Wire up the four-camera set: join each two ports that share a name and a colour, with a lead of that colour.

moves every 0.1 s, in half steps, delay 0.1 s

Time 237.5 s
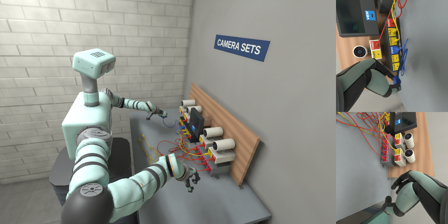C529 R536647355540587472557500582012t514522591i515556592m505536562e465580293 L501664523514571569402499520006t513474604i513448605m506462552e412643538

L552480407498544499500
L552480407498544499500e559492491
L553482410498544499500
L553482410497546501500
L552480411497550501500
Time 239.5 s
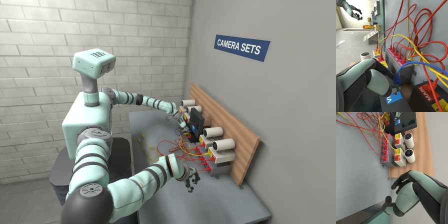C529 R536647355540587472557500582012t514522591i515556592m505536562e465580293 L544661480567572519473499596006t513474604i513448605m506462552e448630531

L512492507
L507496503
L505496502
L505496504
hold
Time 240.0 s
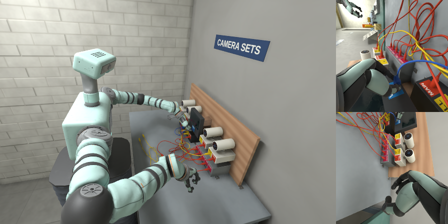C529 R536647355540587472557500582012t514522591i515556592m505536562e465580293 L547661481566573519474499596006t513474604i513448605m506462552e450628530

hold
hold
L503500503t504469485i506530484
L507500505t504468484i507531483
L510500507
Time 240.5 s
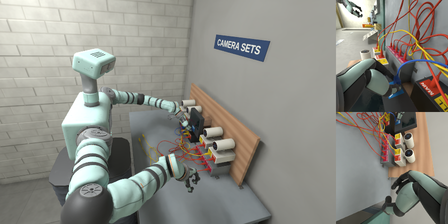C529 R536647355540587472557500582012t514522591i515556592m505536562e465580293 L547661481566573519474499596006t514473604i513448605m506462552e450628530

L512500507t503468483
L513500510
L515502511
L517502512
L520502515
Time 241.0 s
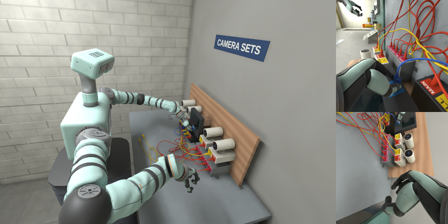C529 R535647355540587472557500582012t514522591i515556592m505536562e466580293 L549660481566573519474499597005t516472603i513448605m506462552e451628529

L520502515
hold
hold
L514504513
hold
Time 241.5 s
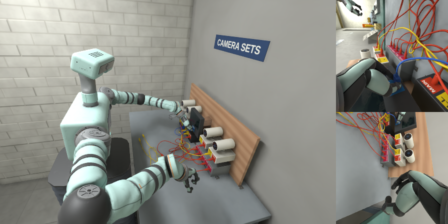C529 R535646355540587472557500582012t514522591i515556592m505536562e466580293 L549660482566573519474499597004t517471603i513447605m506462552e452628529

hold
L513506515
L512508516
hold
L514506517
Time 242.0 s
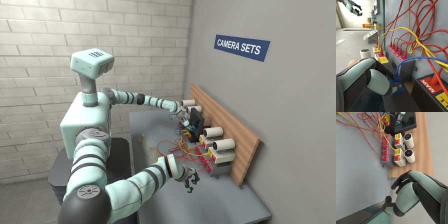C529 R535646355540587472557500582012t514522591i515556592m505536562e466580293 L549661482566573518475499597004t516471603i513446605m506462552e452628529

hold
hold
L507502510
L501498503500500500500t500477490i505527488
L501496503t500492497i501510497
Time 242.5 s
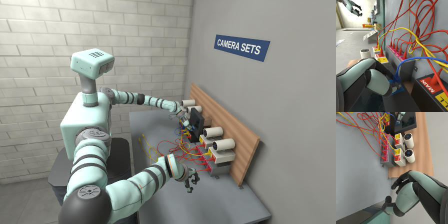C529 R536647355540587472557500582012t514522591i515556592m505536562e466580293 L549661482566573518475499597004t516471603i513446605m506462552e451628529

L501496503t501500500i500499500
L499496502501500498500t501501500i500498500
L497494501t500501500i500498500
L492482499t500502500i500498500
L482470496t499506500i500496500m500500502
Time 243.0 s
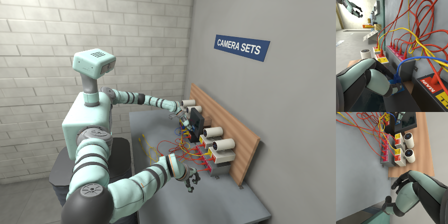C529 R536647355540587472557500582012t514522591i515556592m505536562e465580293 L549659482566573518475499597008t516473603i513443606m506462552e451627530

L465464491t498507501m500501505
L448464488t497506501i500498500m500502506
L430470485m500501506
L418478482m500500505
L423488482t499501500
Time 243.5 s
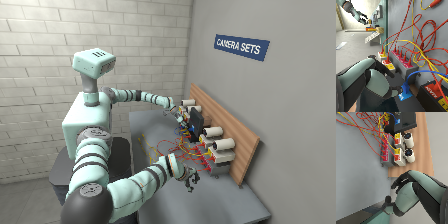C529 R536647355540587472557500582012t514522591i515556592m505536562e465580293 L534651478567572518475499597016t514480604i513440606m506464560e443624537

L433494484m500500503
L447496488e473508512
L460498491
L476498494
hold
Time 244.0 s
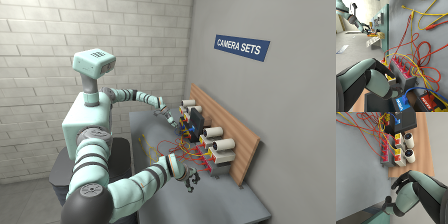C529 R536647355540587472557500582012t514522591i515556592m505536562e465580293 L521651474566572518475499597016t513481604i513440606m506464562e436625540

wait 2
Lt499501500i500499500
Lt499507501i500492501
Lt500518502i500481501
Lt500526500i500475499
Lt500524498i500479497
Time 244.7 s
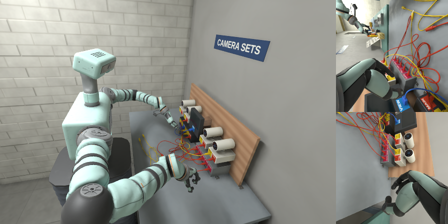C529 R536647355540587472557500582012t514522591i515556592m505536562e465580293 L521651474566573518475499597033t513491606i512427607m506464563e436625540

hold
hold
hold
hold
L495498511500484500500t500495501i500505501
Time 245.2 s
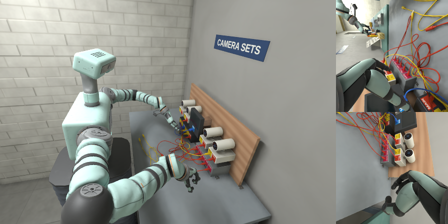C529 R536647355540587472557500582012t514522591i515556592m505536562e465580293 L521651474566573518475499597060t512510603i512411604m506464563e436625540

L491498525500468500500t500491500i500510498
L486496542499464497500t500488495i500511496
L483496560499462497500t500487489i500512489
L479498578500456500500t500488487i500511488
L475498592500450500500t501490490i501510491
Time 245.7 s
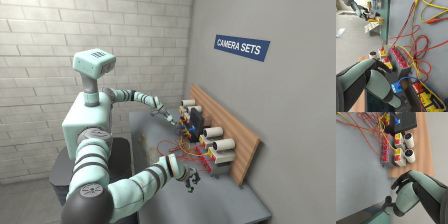C529 R536647355540587472557500582012t514522591i515556592m505536562e465580293 L518651486558572537447500585038t513495598i512427598m506464563e429626542

L475498592501444498500t501489495i501510496
L476500585503438499500t501490498i501509499
L471506562502436501500t501490499i501505500
L461514535502436501500i501505500
L438528512502440501500t500499500i500502499
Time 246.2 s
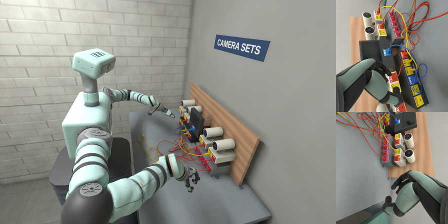C529 R536647355540587472557500582012t514522591i515556592m505536562e465580293 L509652508530572562410500544017t514481590i514440592m506464563e425630542

L417540496502448501500t500498499i501508497m500500498
L407544488503456499500t500503500i500502500m499500500
L407544483503460499500t500499500
L412542481502466501500t501493498i501506499m500500499
L421540481501472503500t500499501i500499501m500499500
